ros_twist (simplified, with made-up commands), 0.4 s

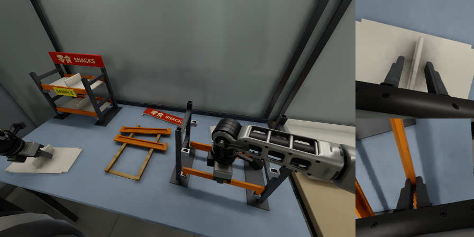R 403 6 83, 2 -11 -99, -99 -15 0, 7. L 222 721 27, 35 15 -93, 39 -92 0, 40. Base. Head 24 39. Camera 118 35 546, 70 32 -64, 41 -91 0

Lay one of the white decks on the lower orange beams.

right_twist: {linear: {x: 0.002, y: 0.000, z: -0.047}, angular: {x: 0.00, y: 0.00, z: 0.00}}
right_gripper: {position: 0.000}
left_twist: {linear: {x: 0.002, y: 0.001, z: -0.003}, angular: {x: 0.00, y: -0.01, z: 0.00}}
left_gripper: {position: 0.000}
cmd_vel: {linear: {x: 0.000, y: 0.000}, angular: {z: 0.000}}
head: {pan: 0.00, tilt: 0.00}
